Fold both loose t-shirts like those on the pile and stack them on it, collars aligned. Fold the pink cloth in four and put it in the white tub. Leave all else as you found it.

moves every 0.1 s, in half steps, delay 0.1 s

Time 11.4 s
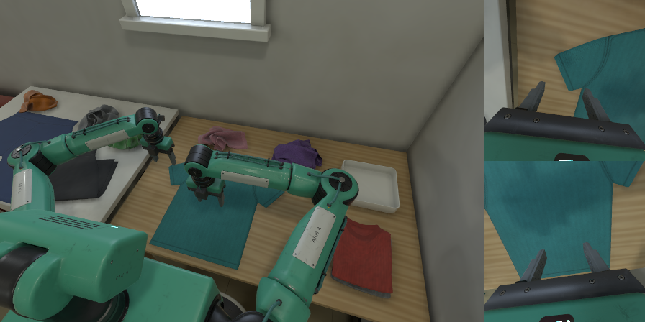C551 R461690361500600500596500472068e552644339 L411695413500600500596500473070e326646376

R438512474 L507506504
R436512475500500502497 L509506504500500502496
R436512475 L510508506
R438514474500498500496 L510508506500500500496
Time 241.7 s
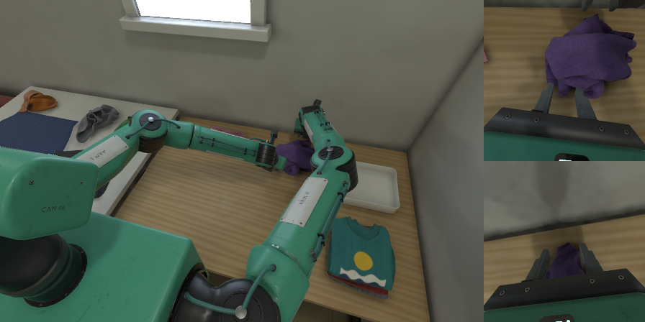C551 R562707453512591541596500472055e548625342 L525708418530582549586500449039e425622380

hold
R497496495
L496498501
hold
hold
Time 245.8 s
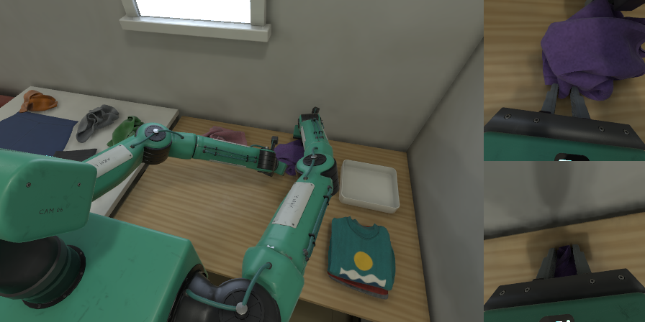C551 R562717454512591540596500472031e540634345 L526717418529582549586500448024e427632377

R497500497
R497500497502500500490 L500502500502500500495
R497500497502500500490
L498502500500500500500
hold
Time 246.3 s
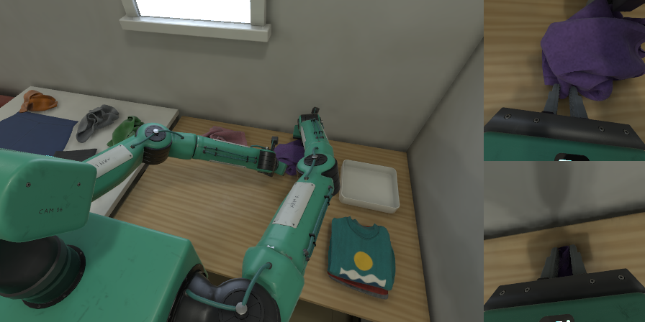C551 R562717454512590541596500472021e541634345 L526717418530582550586500448019e427632377

R497502497500500500493 L498500500500500500495
hold
hold
L498502500
R497500497500500500493 L498502500500500500493
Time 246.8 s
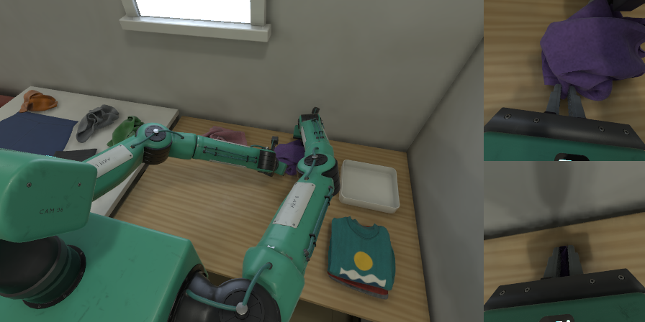C551 R562717454512590541596500472014e541634345 L526717418530582549586500448014e427632377

R497502497500500500493 L498502500500500500493
hold
R497500497
hold
hold
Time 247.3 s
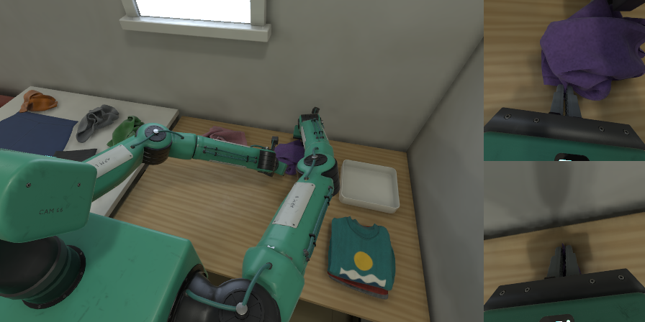C551 R562717454512590541596500472006e541634345 L526717418530582549586500448005e427632377

R497502497
hold
hold
hold
hold
R497500497
hold
R497502497
hold
hold
hold
hold
R497500497
hold
R497502497
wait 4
R497500497
hold
R497502497
hold
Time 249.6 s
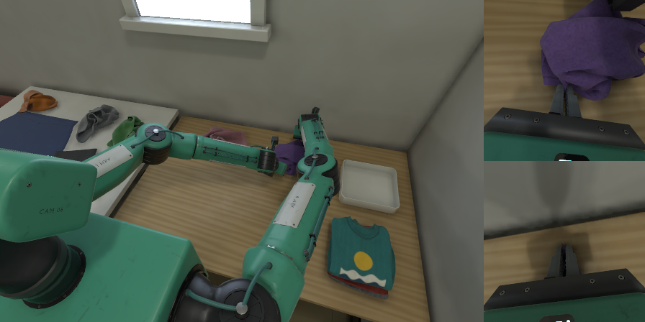C551 R562717454512590541596500472006e541634345 L526717418530582549586500448005e427632377

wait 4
R497500497 L497502503
hold
R497502497
hold
L496500501500500500495
L496502501
L498502500
hold
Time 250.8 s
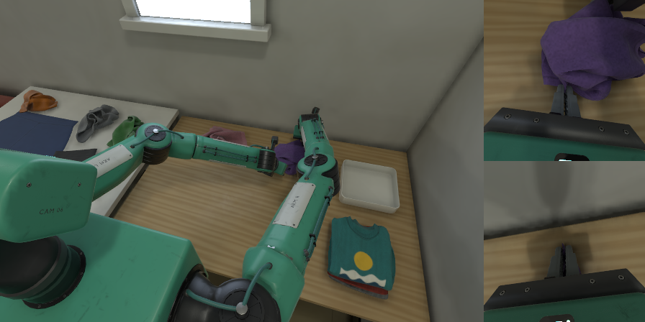C551 R562717454512590541596500472006e541634345 L526717418530582549585500448004e427632377

R497500497
hold
R497502497
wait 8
R497500497
hold
hold
R497502497
hold
hold
R493478489 L489478497498498500500
R491456482 L480456493496496501500
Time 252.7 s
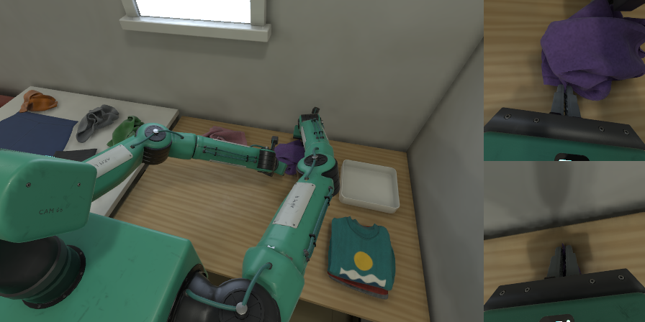C551 R562717454512591541596500472006e541634345 L526717418529582549586500448004e427632377

R492438475 L475442490494496501500
R486438470 L472442486492498502500
R487438472 L468442489492498502500e474458521
R487444472 L469444491492498502500
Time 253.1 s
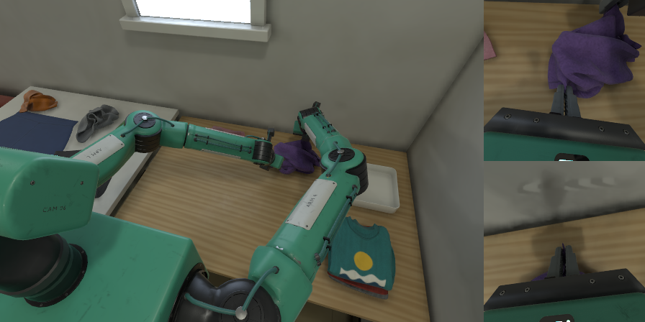C551 R560705449512590541596500472006e553624339 L521705416528585546587499450004e420625382

R487444472498500500500e525458483 L467444492495496503500
R485442473e521456484 L465444492494496501500
R482442471 L463444491494496501500
R482442469 L461444491492496502500
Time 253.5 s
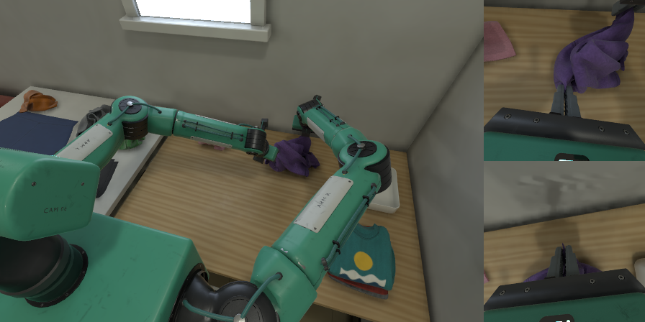C551 R558694444512591541596500472006e560613334 L514694415525587543588498452004e413615386

R482442469 L461442491492498502500
R482442469 L461444491492498502500e464462511
R481442468 L459444492495496503500
R480442468 L457442492495496503500
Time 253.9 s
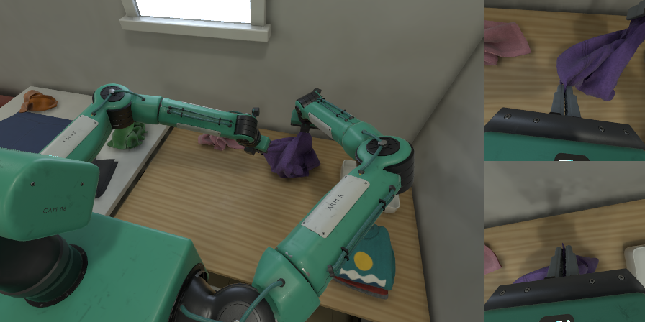C551 R554681437512591541596500472006e566604328 L506681414523589538589497454004e405607390

R479442466497500503500e510466483 L452442491492496502500
R477440465493500504500 L451442492490494502500
R472438462491500504500 L445440493488494503500
R469438460490498502500 L442438492488494503500
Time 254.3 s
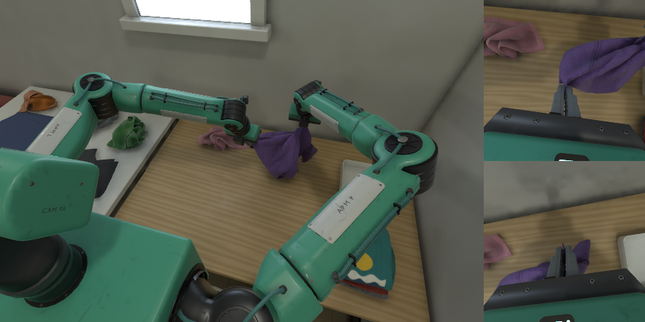C551 R550669430510592538596501472006e569596323 L496669412520592534591496458004e396599392

R469436458490498502500 L438436493490494502500e449464503
R466436455491500504500 L435438494491494504500e451462500
R464436454493500504500 L433436494491492504500
R462436454493500504500e500466485 L430438493488492503500
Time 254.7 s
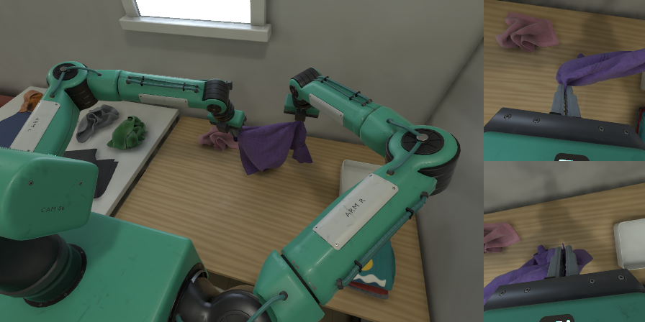C551 R543656421508594532596502472006e571589318 L483656411517595528592495462004e384591393

R462440456491500504500e497468488 L431442495488494503500
R463442458491500504500e496472491 L433442496491494504500
R463444460490500502500 L435446496491492504500
R465446459490500502500 L437446497491492504500
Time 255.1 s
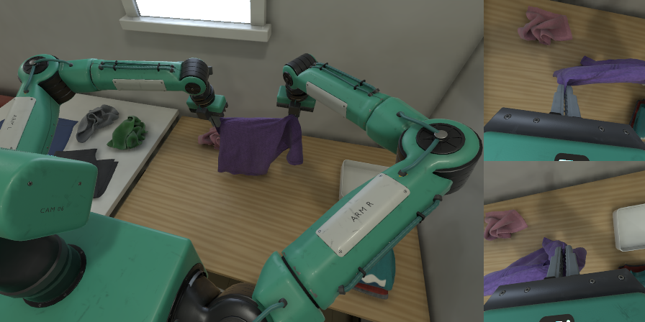C551 R535643412505596526596503472007e572581314 L469643410513597521594494467004e370586392

R465452461493500504500 L440452499489494505500
R468456465493500504500 L442456500490494502500
R471460468491498506500 L449462501492496500500e458486490
R472462470492498508500 L451464500491498498500
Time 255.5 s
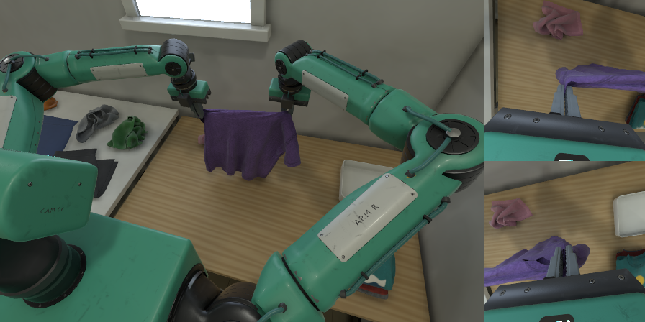C551 R528633405502598521596504472007e571577312 L457633410511598515596493471004e360582390

R474464470492500510500 L451464502491500496500
R474466470492500510500 L451466502491500496500
R474468471492498510500e497488497 L453468502491500498500
R477468473494498510500 L455470501491498498500
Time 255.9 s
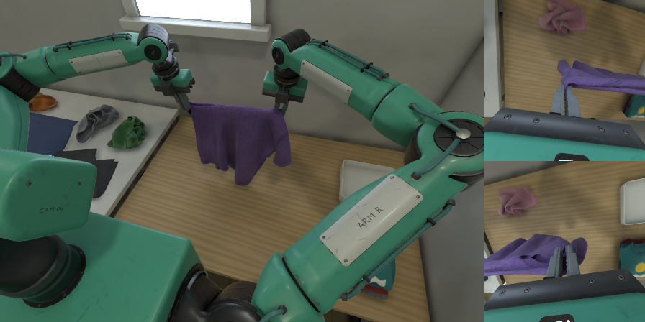C551 R521626399494599516596510473008e572574310 L447626411515599508595488471004e350581388

R477470473494498508500 L455472503491498498500
R479472472492500508500 L453474504491498498500
R479474474492500510500 L456476505491500498500
R480476478492498510500 L456478507491498498500
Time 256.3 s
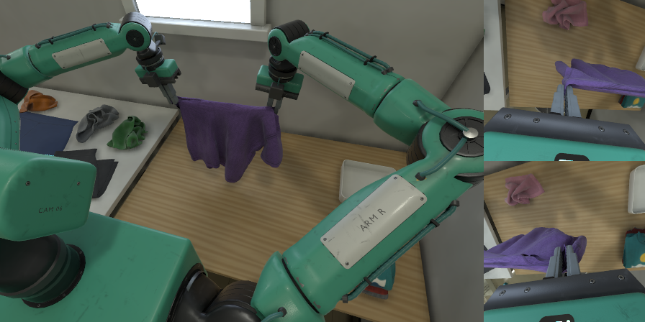C551 R515620393487599511595515473008e571572309 L439620411518598501594483472004e342582386

R482480478492498508500 L461482508492498500500
R484484479494498508500 L463484507494498500500
R494490485495500505495 L473490507
R504496493
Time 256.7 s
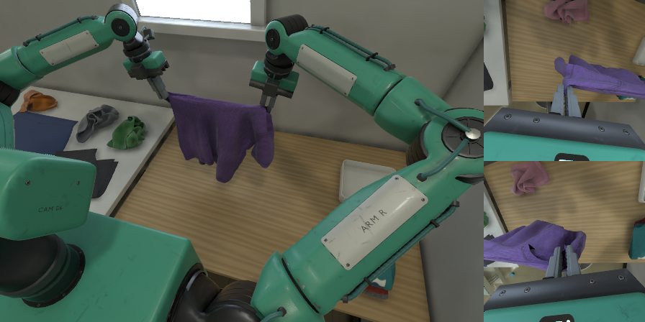C551 R509616390480598507594521473009e571572308 L433616412522597494593478472005e337583384

hold
R512500497500498498500 L491502504
hold
hold
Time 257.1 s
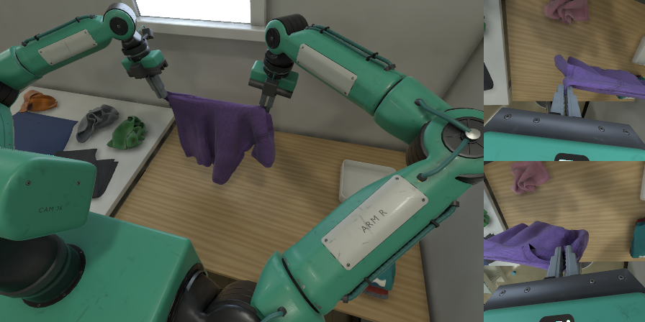C551 R509616389480598506594521473006e571572309 L433615412522597494593477472005e336583384

hold
hold
hold
hold
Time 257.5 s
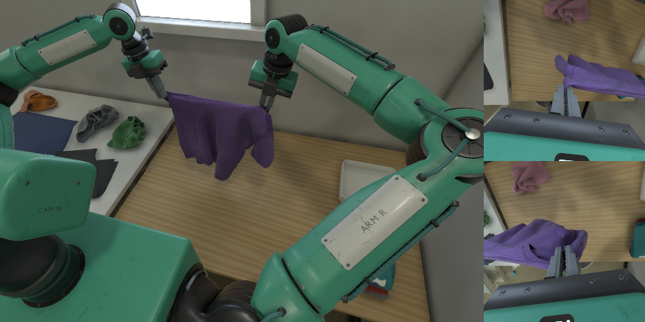C551 R509616389480598506594521473006e571572309 L432615412522597494593477472005e336583384

hold
hold
hold
hold
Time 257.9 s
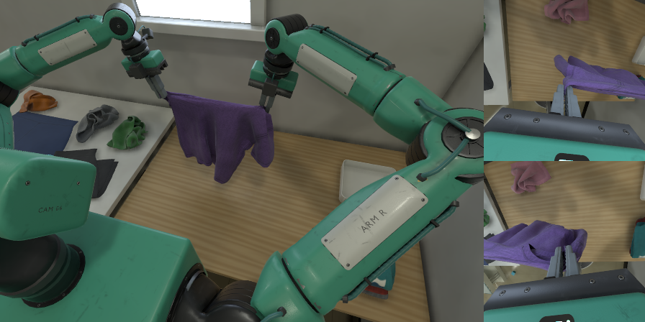C551 R509616389480598506594521473006e571572309 L432615412522597494593477472005e336583384

hold
hold
hold
hold
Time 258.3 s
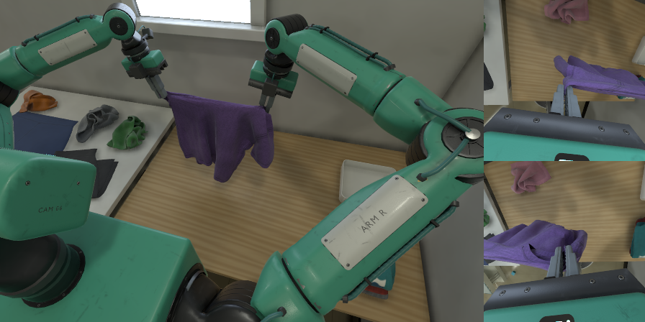C551 R509616389480598506594521473006e571572309 L432615412522597494593477472005e336583384

hold
hold
hold
hold
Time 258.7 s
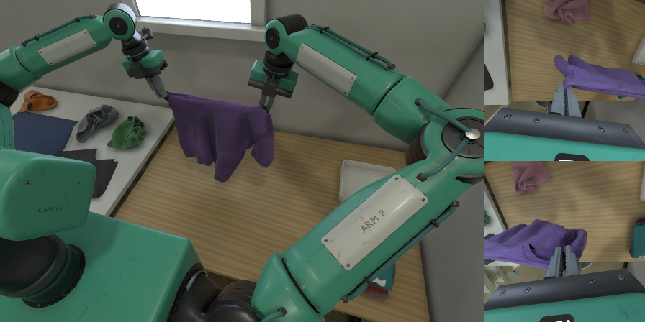C551 R509616389480598506594521473006e571572309 L432615412522597494593477472005e336583384

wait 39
R510498498
R504498499 L497502503
R499498502 L504502501
R495500503 L508502498e517490504
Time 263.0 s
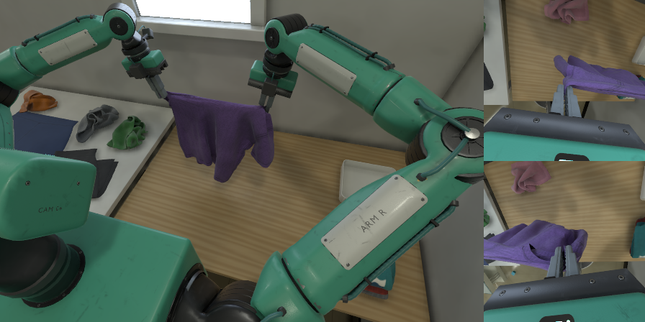C551 R508616389480598506594521473006e571571309 L433616412522597494593478472004e336583384

R493500504 L510500498
R490498502 L512500497
R490498502 L512500497500498502500
R495498503
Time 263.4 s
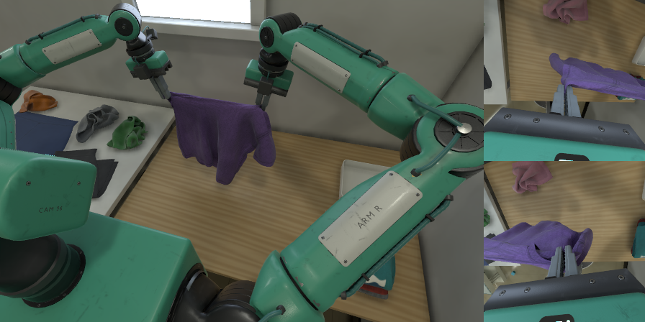C551 R506616390480598506594521473005e569571311 L436616411521598494594479473004e339582384

R500500502
R502500500
Re496496501 L500498500
hold
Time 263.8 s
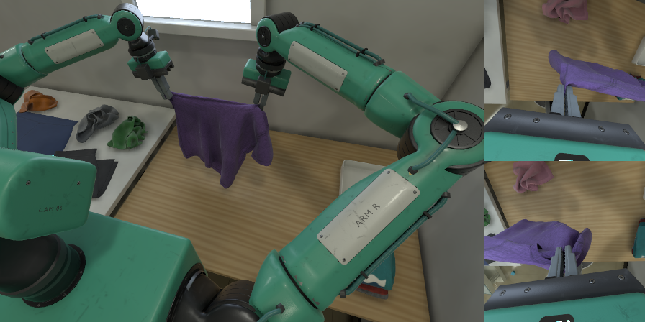C551 R505615391480598505594521473004e569571312 L437616411520598494594479473004e340582385

hold
R502498500500500500490
hold
hold
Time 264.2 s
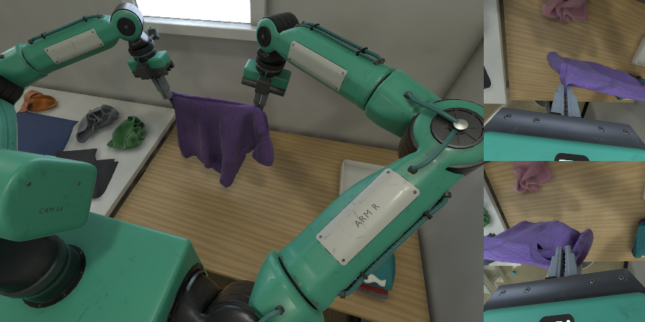C551 R505616391480598505594521473004e568570311 L437616411520598494594479473004e340582385

hold
hold
hold
hold
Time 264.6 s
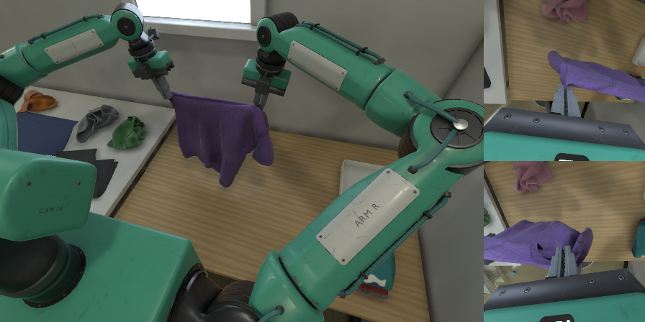C551 R505615391480598505594521473004e568570311 L437616411520598494594479473004e340582385

hold
hold
hold
hold
R496484542507500496500 L507512537505500497500
